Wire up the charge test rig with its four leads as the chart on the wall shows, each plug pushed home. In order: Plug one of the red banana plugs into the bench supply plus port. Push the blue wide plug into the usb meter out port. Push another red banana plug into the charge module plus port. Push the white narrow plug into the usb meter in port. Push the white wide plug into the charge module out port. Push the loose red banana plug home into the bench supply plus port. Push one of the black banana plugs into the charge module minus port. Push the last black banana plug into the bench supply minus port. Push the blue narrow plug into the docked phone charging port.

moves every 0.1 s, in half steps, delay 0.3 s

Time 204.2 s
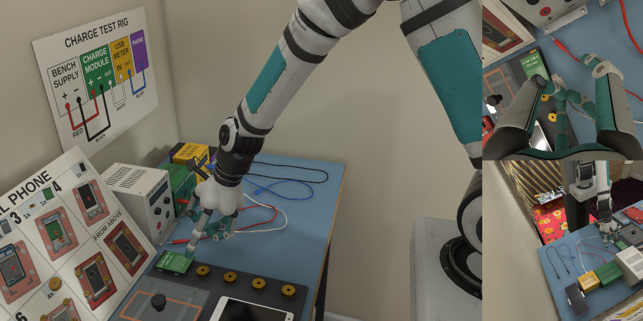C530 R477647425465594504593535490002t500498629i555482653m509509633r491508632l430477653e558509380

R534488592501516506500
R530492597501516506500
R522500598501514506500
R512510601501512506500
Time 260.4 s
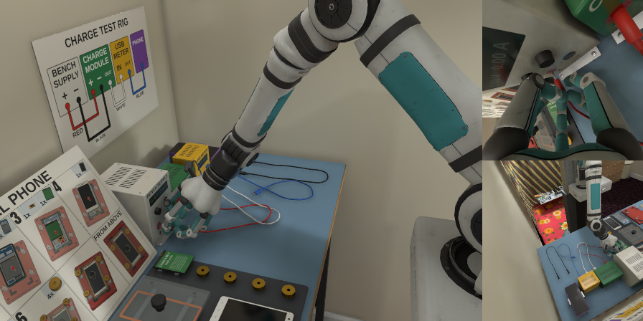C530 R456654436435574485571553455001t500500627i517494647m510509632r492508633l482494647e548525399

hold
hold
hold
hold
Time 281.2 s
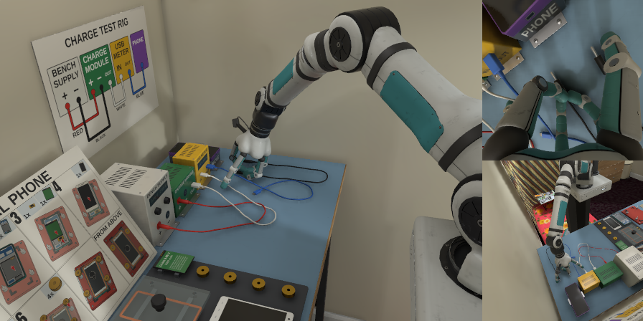C530 R498662510467594510590535473004t500502628i589471645m509511632r490510632l406469643e560545424

R502456497t500497503i523493485m498499499r503501500l482494486
R502456497t500500499i514496491m496496496r505498497l489497492
R502460497t500504495i498501501m494493493r506494494l502501502
R504476498t500505495i494502505r506494494l506502505
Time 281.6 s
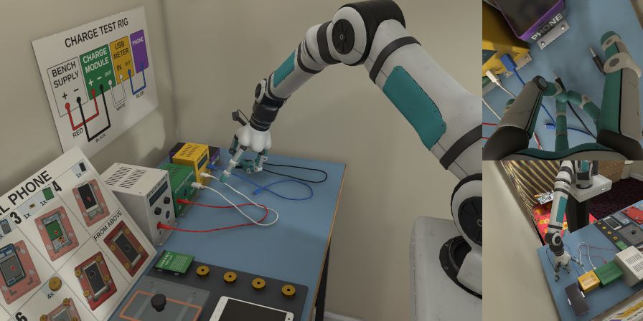C530 R498656510466594510590535473004t500501629i594469643m509511632r490510632l403468642e561541422

R505492496500498500500i494502505l506502505
Ri494502504l506502504
R502500497i494502504l506502504
Ri503499497l498499498
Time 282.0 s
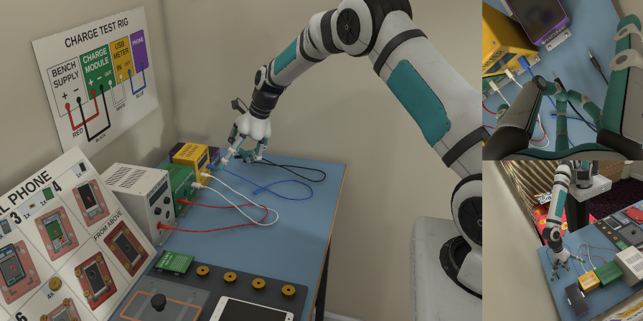C530 R498648510466594510590535473003t500501629i605466636m510510632r490510632l394466635e562537420

Ri493502504l506502503
Ri491502505l508503505
Ri492502505
Ri491503505l509503505
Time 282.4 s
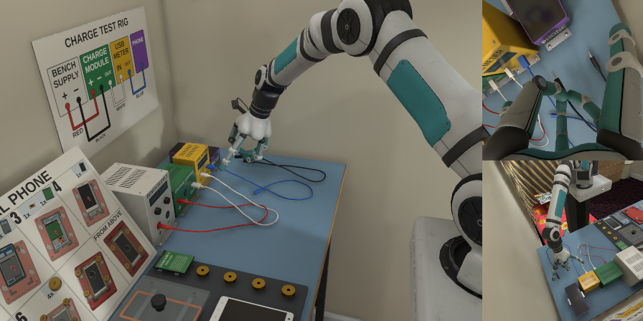C530 R498648510466594510590535473003t500501629i600468639m510510632r490510632l400468639e562537420

Ri491503504l509503504
Ri491503504l509503504
Ri491503504l509503504
Ri491503503l509503503
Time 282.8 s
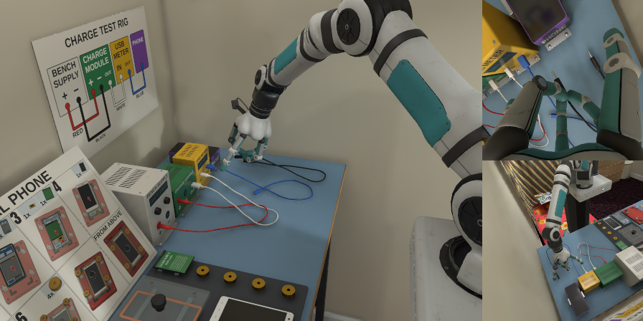C530 R498648510466594510590535473003t500501629i592470644m510510632r490510632l408470644e562537420

Ri491503503l509503503
hold
hold
R502498497i478507504l522507504
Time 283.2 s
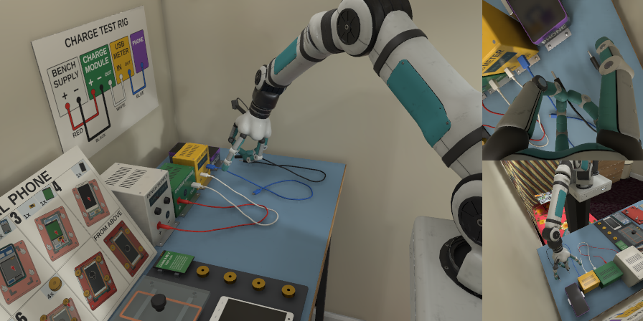C530 R498648510466594510590535473003t500501629i581473649m510510632r490510632l419474649e562537420

R502494497l522507503
R504492495i478507502l522507502
R504492495i478507500l522507500
R502492497i478507498l522507498
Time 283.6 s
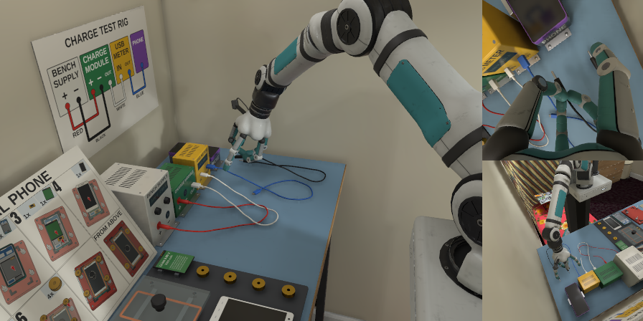C530 R498648510466594510590535473003t500501629i572476651m510510632r490510632l428477651e562537420

R502492497i479507497l521507497
Ri479507495l521506495
Ri481506494l519506495
Rl514504496
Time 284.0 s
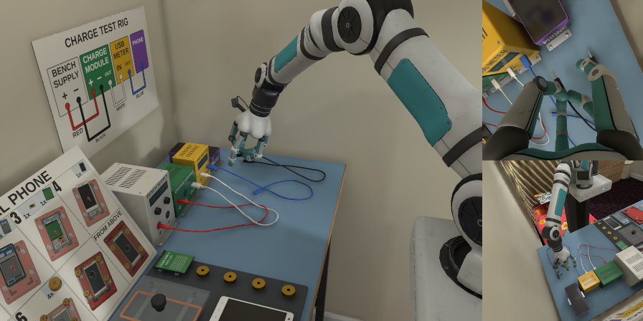C530 R498646510466594510590535473002t500500629i543486653m510510632r490510632l457486653e563537420

hold
Ri497501499
R504500495
hold
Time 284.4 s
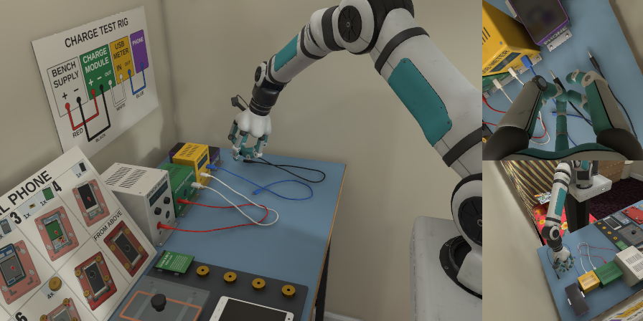C530 R498646510466594510590535473003t500502629i521493648m509509632r491509631l479493648e563536420

R504494495
R502490497501500498500
hold
hold
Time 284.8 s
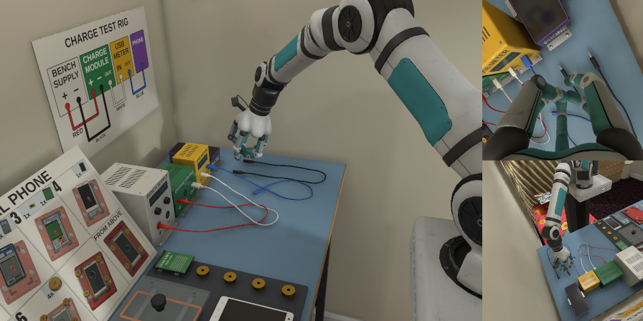C530 R498646510466594510590535473002t500502628i518494647m508509631r491509631l482494647e563536419

hold
hold
Rt500495504i522493507m502505500r498505500l478493506
R502502497t500468516i579474495m504508501r496508501l420474494
R500504497499498502500t500456516i592470481m505509502r495509502l408470481
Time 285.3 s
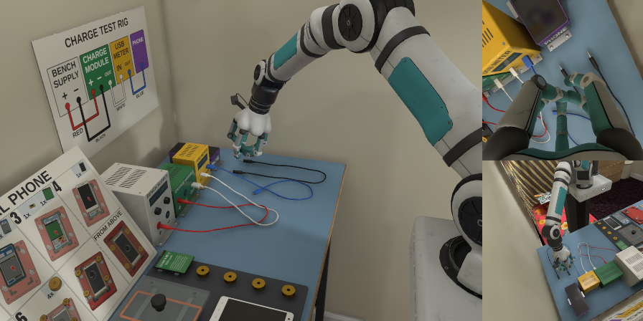C530 R498645510467594510590534473002t500502628i518494646m508509631r491509631l482494647e563536419

R500506497t500468506m504506501
R500506497500496500500t500490494r498503501
R500506497500496500500t500505490
R498508499500496500500t500509492
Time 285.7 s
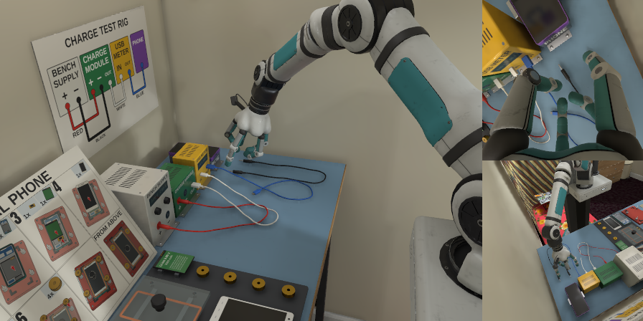C530 R498645510467594510590534474026t500476642i580474650m512515632r488515632l420474650e562536419

R497512498500494500500t500510496i501500499
R497512498500494500500t500503498m498497498r502497498
R497510498499494502500t500510493i496501503m493491493r507491493l502501502
R497508498500494503500t500502500i501500500m500501500r500501500l500500499
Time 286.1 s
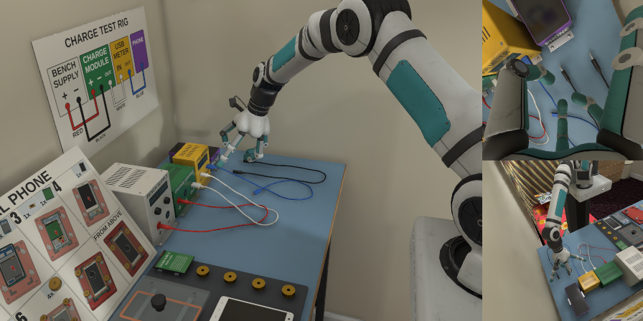C530 R497647510467594509591534476035t500469634i612463630m514518632r486518633l388463630e562538420

R498510499500496500500t500504499i500500501m499499500r501499499l501500500
R498508499500496500500t500499504i502499498m504505504r496505504l498500498
R500508497500496500500i501500499
Rt500499502r498503502
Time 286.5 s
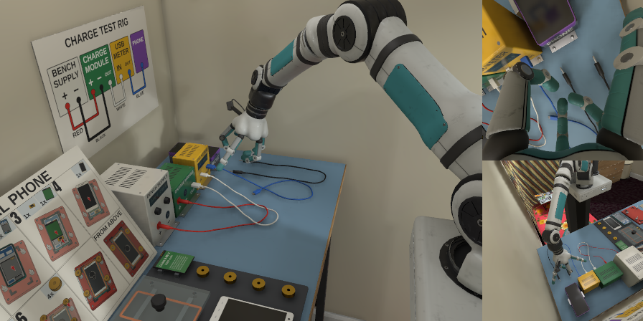C530 R495649510466594507592535480020t500478629i610464631m510513629r490513629l389464631e561540422

Ri504499497
Ri504499496
Ri503499497
R502502497i501500499
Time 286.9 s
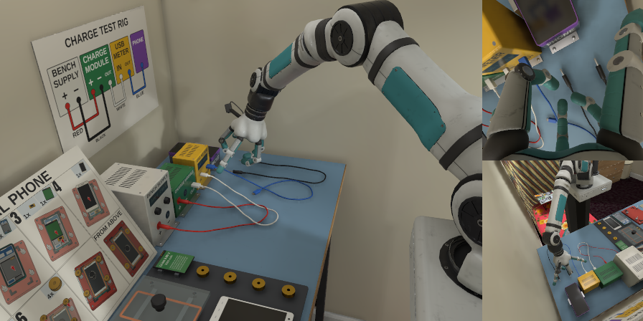C530 R495651511467594506592534482029t500477633i610464632m513518632r487518633l387464629e560542423

R504520495
R505540494
R505544494500502500500
R505536496
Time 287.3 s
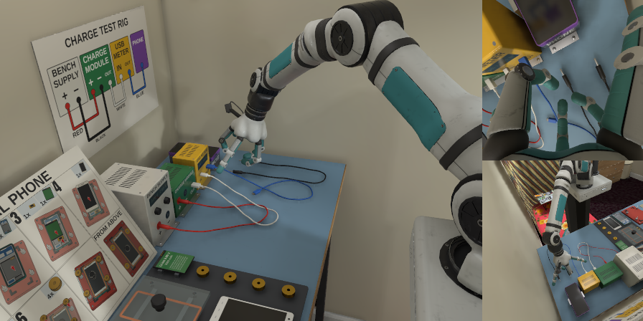C530 R495651511466594506592534482030t500477633i613463629m514518632r487518633l387464629e560542423

R504528495502502501500
R504520495
hold
hold
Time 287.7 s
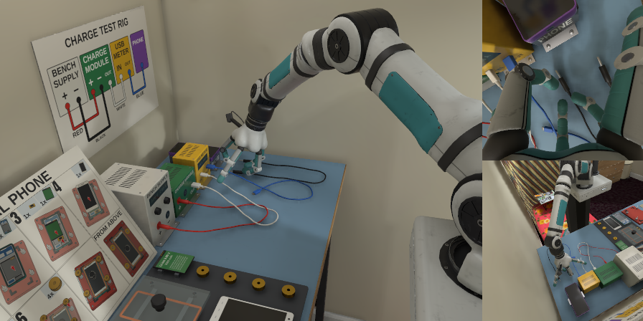C530 R495659510467594506592534481030t500477633i613464629m514518632r487518633l387464629e560546424

R502500497
hold
hold
R504502495
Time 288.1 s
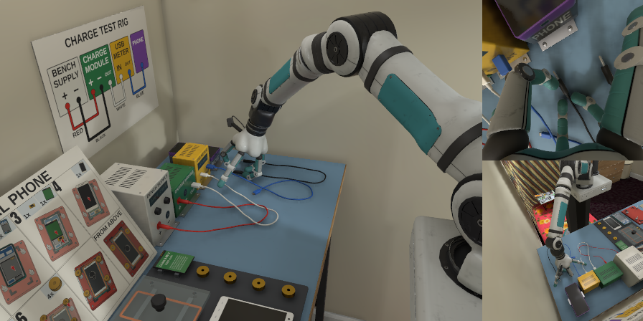C530 R495662510466594507592534480030t500477633i613464629m514518632r487518633l387464629e559547425

R504506495
R504508495
hold
R502508497499500502500m500501501
Rm500502501r500502501
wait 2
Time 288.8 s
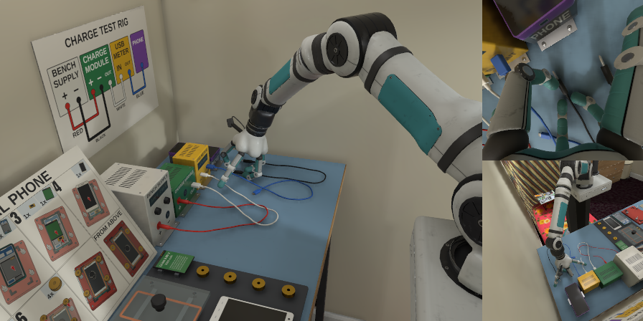C530 R495662510467594507592534480029t500477633i613464629m514517632r487517632l387464629e559548425

Rt500504500m498499501r502498501
Rt500505500m497497501r503497501
Rt500505500r503497500
R501510496t500505500m497496500r504496500
Rt500505500m497496500r504496500
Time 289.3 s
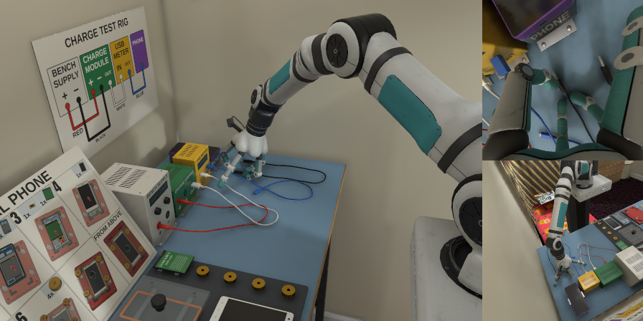C530 R495662510467594507592534480028t500478633i613464629m513517632r486518632l387464629e559548425

Rt500505500m497496500
Rt500505500m496496500r504496500
Rt500504501m499500500r504496500
Rt500504501r504496499
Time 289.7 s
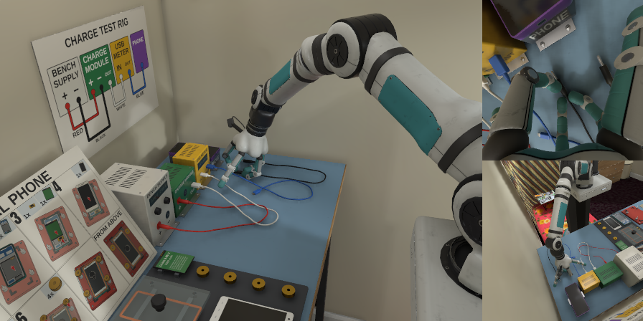C530 R496663511467594507592534480017t500485633i613464629m511513633r489513633l387464629e559548425

Rt500503501r501499499
Rt500503502
Rt500502502
Rt500502503r501500499
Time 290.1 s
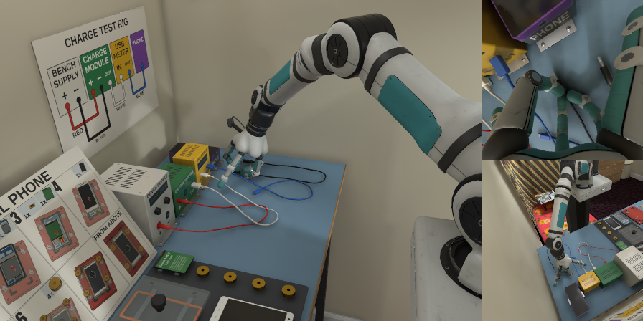C530 R495663511466594507592534480008t500491631i613464629m510512633r492510634l387464629e559548425

Rt500499501i498500502m497497497r503496497l502500502
Rt500501499i494502505m495494495r505494495l505501504
Rt500503497m493492493r507492492l506501505
Ri494502505r507493493l506502505
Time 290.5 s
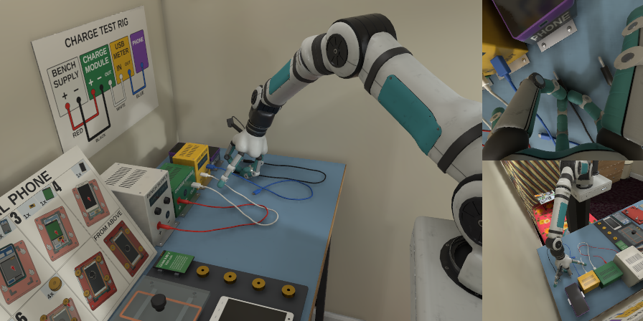C530 R495662511466594507592534480006t500497629i613464629m510512633r492510633l387464629e559548425

Ri494502505r507493493l506502505
R500508493i494502505l506502505
Ri494502504l506502505
Ri494502504l506502504
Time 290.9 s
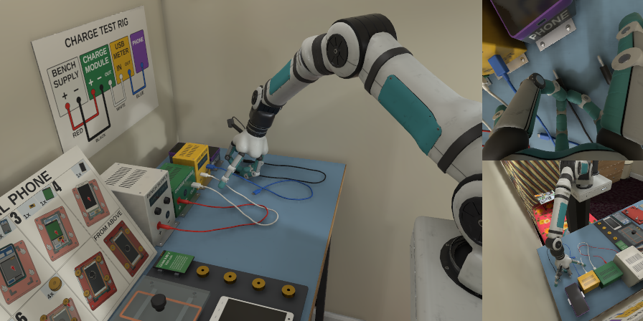C530 R496663511467594507592534480002t500498627i607465634m509510632r492508632l392465633e559548425

Ri493502504l506502504
Ri493502504l506502504
Ri493502504l507502504
Ri494502503
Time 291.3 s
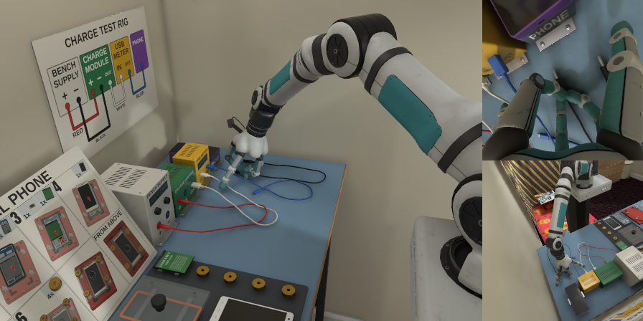C530 R496663511467594507592534480002t500498627i600468639m509509632r492508632l398467638e559548425

Rl504502502
Ri497501501l504502502
Rl504502502
Rl504502502
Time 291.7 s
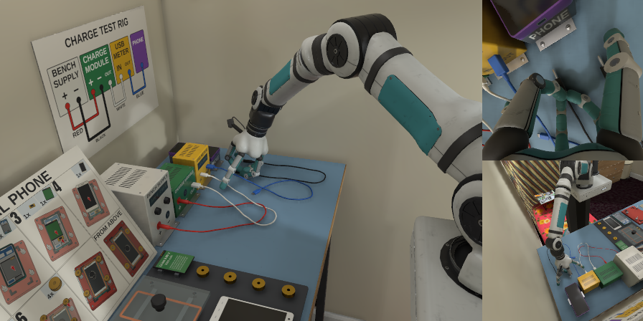C530 R496663511467594507592534480002t500498627i592470644m509509632r492508632l405468643e559548425

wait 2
R501506496499498502500
R501504496
R502500494
R502498494
R502492497
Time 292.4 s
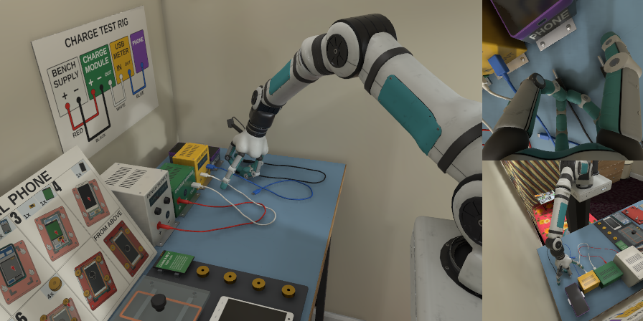C530 R496663511467594507592534481002t500498627i589471645m509509632r491508632l410470644e559548425

R502486497502500501500
R502476497
R504466495
R504458495
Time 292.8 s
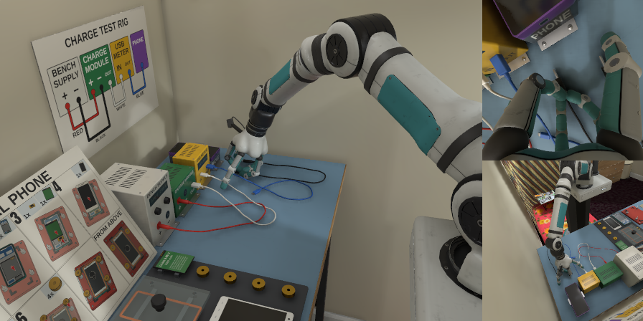C530 R495662510466594506592534481002t500498628i589471645m509509632r491508632l410471645e559548425

R504456495
R502456497
R502462497
R504476498
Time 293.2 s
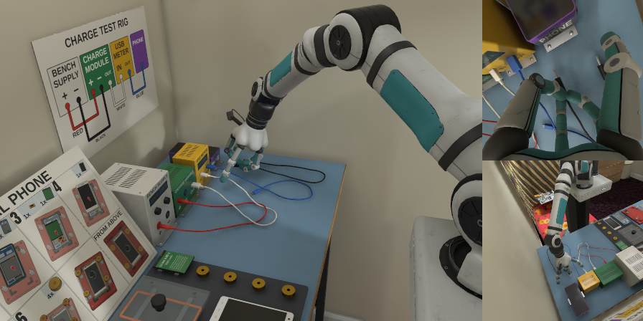C530 R495656510466594507592535481002t500497628i589471645m509509632r491507632l410471645e560544423

hold
hold
hold
hold
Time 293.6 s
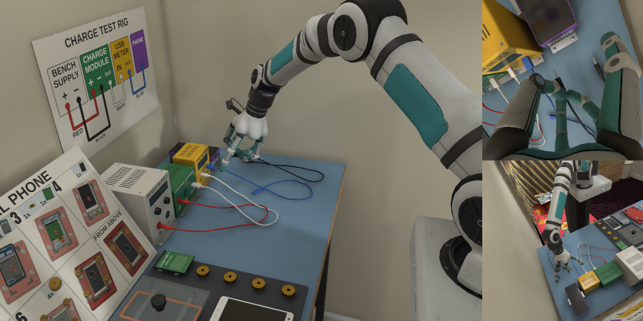C530 R496648510466594507592535481002t500497628i589471645m509509632r491507632l411471645e561540421

hold
Ri498501501l502500500
Ri491503504l506502503
Rl509503504
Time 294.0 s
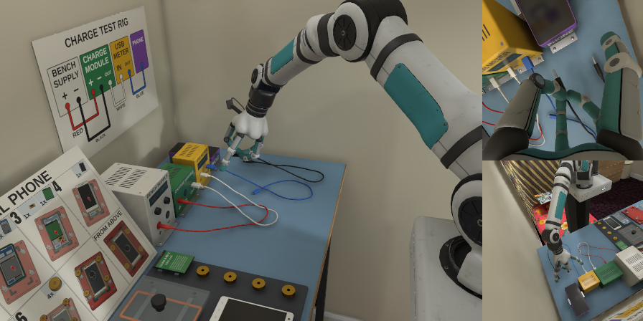C530 R496648511466594507592535481002t500497628i589471645m509509632r491507632l411471645e561540421

Ri491503503l509503503
Ri491503503l509503503
Ri491503503l509503503
Ri491503502l509503502
Ri491503502l509503502
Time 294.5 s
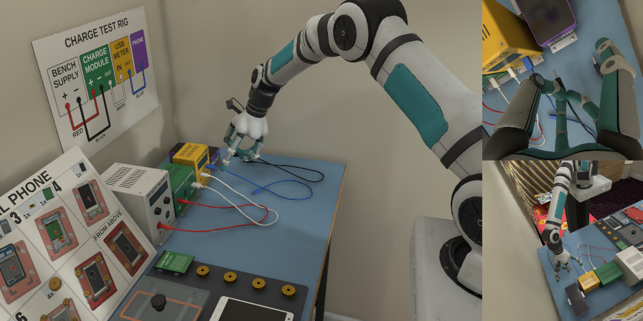C530 R496648510466594507592535481002t500497628i581474648m509509632r491507632l419474648e561540421

Ri491503502l509503502
Ri491503501l509503502
Ri491503501l509503501
Ri491503501l509503501
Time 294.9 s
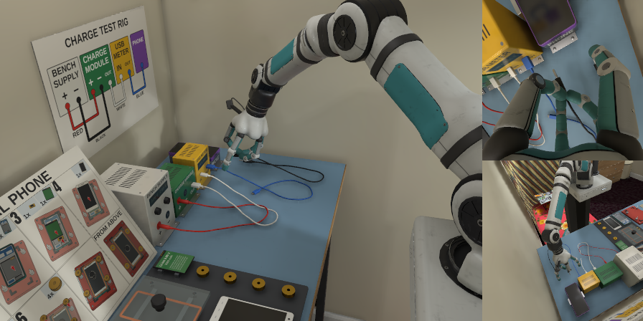C530 R496648510466594507592535481002t500497628i570477651m509509632r491507632l429477651e561540421

Ri503499498l497499498
Ri491503500l509503500
Rt500503498i491503500l509503500
Ri491503500l509503500
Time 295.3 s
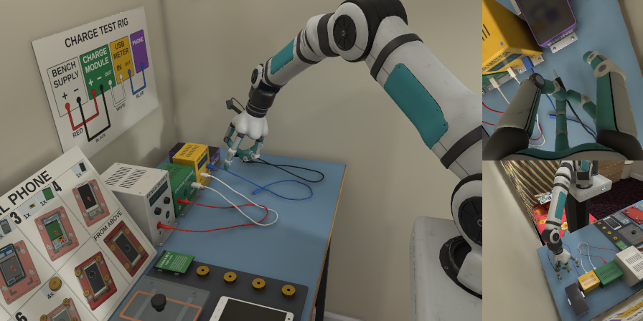C530 R496648510466594507592535481002t500497628i560481653m509509632r491507632l439480653e561540421

Ri491503500l509503500
Ri491503499l509503499
Ri491503499l509503499
Ri491503499l509503499
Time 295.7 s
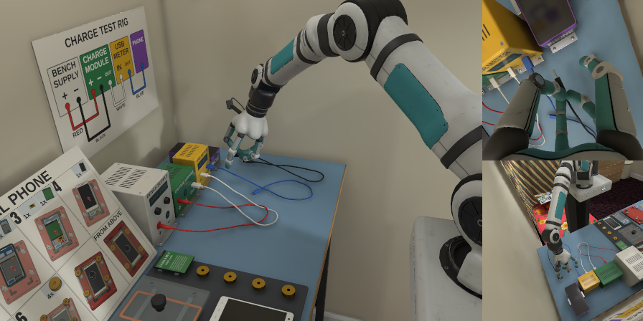C530 R496648510466594507592535481001t500498628i552483652m509509632r491507632l447483652e561540421

Ri491503499l509503499
Ri492502499l508503499
Ri492502499r508494494l508503499
Ri493502499l508502499
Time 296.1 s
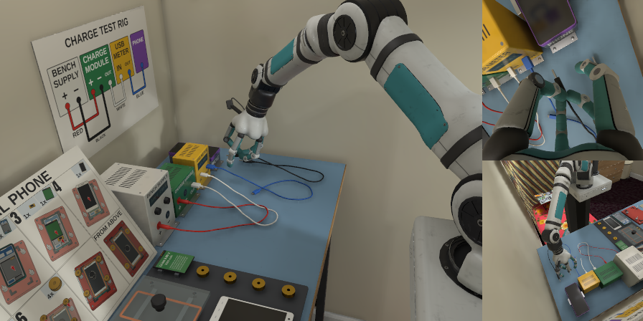C530 R496648510466594507592535481001t500499627i543486651m509509632r491507632l457486651e561540421

Ri493502499l507502499
Ri493502499l507502498
Ri493502498l507502498
Ri493502498l507502498
